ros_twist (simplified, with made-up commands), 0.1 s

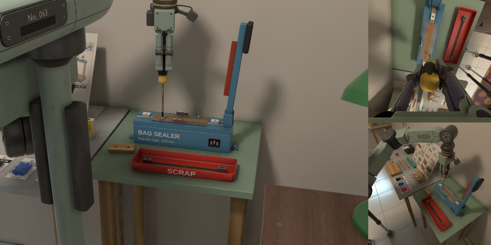R 737 -64 248, 0 0 -100, -95 -31 0, 30. Base. Camera -449 -498 642, 87 27 -41, 31 -95 3

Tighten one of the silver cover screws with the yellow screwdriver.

twist: {linear: {x: 0.008, y: 0.005, z: -0.002}, angular: {x: 0.00, y: 0.00, z: 2.14}}
gripper: {position: 0.001}
cmd_vel: {linear: {x: 0.000, y: 0.000}, angular: {z: 0.00}}
